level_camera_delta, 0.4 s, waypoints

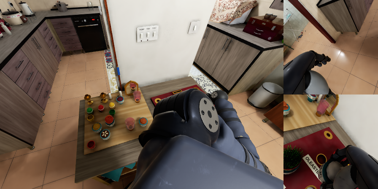R 301 616 441, 0 100 0, -65 0 76, 51, tips 15 13 124, 21 79 125, 4 80 125, -12 73 122, -28 75 110. L -469 430 -211, 0 100 0, 96 0 -29, 96, tips 15 12 123, 21 -106 124, 4 -106 125, -13 -107 122, -28 -104 102. Base. Head -61 47. Camera 727, 0 73 68, 100 0 0

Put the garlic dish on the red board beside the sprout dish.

R533537466500498500485t500517498i500490499m500493499r500500500l500500500 L500500500 B500500500
